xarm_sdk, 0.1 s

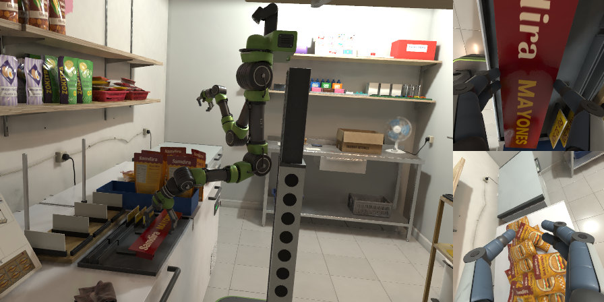R 451 -681 1354, 25 -74 -63, -90 6 -42, 42, tips 0 -30 146, 12 29 147, -12 29 147. L 420 389 904, 12 0 -99, 99 0 12, 84, tips 0 49 145, 12 -52 147, -12 -52 147. Base. Camera 13 1744 1477, 11 -98 -17, -99 -12 6
right.set_servo_cartesian([451.0, -680.8, 1354.0, -146.2, -40.7, -117.2])
right.set_gripper_position(284)
right.move_thumb(0.0, -30.1, 145.7)
right.move_index(11.5, 28.9, 146.7)
right.move_middle(-11.5, 29.2, 146.5)
left.set_servo_cartesian([419.8, 389.4, 904.3, 173.4, 0.0, 90.0])
left.set_gripper_position(566)
left.move_thumb(0.0, 49.2, 145.1)
left.move_index(11.5, -51.7, 146.5)
left.move_middle(-11.5, -51.8, 146.8)
base.move(0.0, 0.0, 0.0)

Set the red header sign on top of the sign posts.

right.set_servo_cartesian([450.5, -681.2, 1353.9, -146.1, -40.7, -117.2])
right.set_gripper_position(286)
right.move_index(11.5, 28.6, 146.7)
right.move_middle(-11.5, 29.3, 146.5)
left.set_servo_cartesian([424.6, 388.9, 947.7, 158.9, 0.0, 90.0])
left.set_gripper_position(465)
left.move_thumb(0.0, 24.1, 142.3)
left.move_index(11.5, -28.9, 145.5)
left.move_middle(-11.5, -32.1, 145.9)
base.move(0.0, -0.1, 0.0)
